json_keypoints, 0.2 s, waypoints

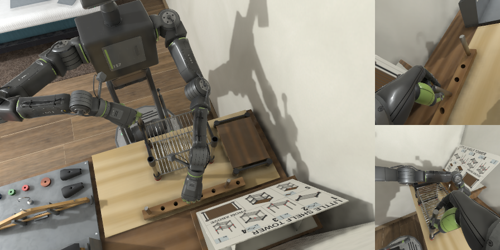R 361 -49 350, -33 39 -86, 77 64 0, 8, tips 17 32 124, 16 64 125, 7 45 63, -10 43 56, -22 40 53. L 683 30 118, 0 0 -100, -79 61 0, 5, tips 15 -32 125, 16 -61 126, 6 -43 74, -10 -40 66, -21 -39 60. Base. Camera 916 -64 1208, -44 18 -88, 40 92 -1
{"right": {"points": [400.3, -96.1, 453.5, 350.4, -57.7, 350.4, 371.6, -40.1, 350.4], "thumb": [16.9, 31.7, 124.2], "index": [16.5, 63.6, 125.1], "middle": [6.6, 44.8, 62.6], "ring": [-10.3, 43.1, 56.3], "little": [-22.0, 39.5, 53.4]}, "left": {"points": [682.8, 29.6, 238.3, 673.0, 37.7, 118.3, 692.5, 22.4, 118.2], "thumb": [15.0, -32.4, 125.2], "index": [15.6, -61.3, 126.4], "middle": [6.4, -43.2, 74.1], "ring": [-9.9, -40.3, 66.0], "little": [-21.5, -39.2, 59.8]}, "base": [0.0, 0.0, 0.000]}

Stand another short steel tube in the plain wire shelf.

{"right": {"points": [417.1, -112.0, 473.0, 361.7, -76.0, 370.6, 395.7, -49.7, 370.5], "thumb": [15.9, 19.9, 124.3], "index": [15.5, 72.6, 125.1], "middle": [6.6, 43.8, 68.6], "ring": [-10.3, 42.1, 59.3], "little": [-21.0, 38.5, 56.4]}, "left": {"points": [682.8, 29.8, 238.4, 675.0, 36.3, 118.4, 690.8, 24.0, 118.4], "thumb": [16.0, -39.4, 122.2], "index": [16.6, -53.3, 123.4], "middle": [6.5, -43.2, 73.7], "ring": [-10.0, -40.4, 65.3], "little": [-20.6, -39.4, 59.5]}, "base": [-0.1, 0.1, 0.000]}
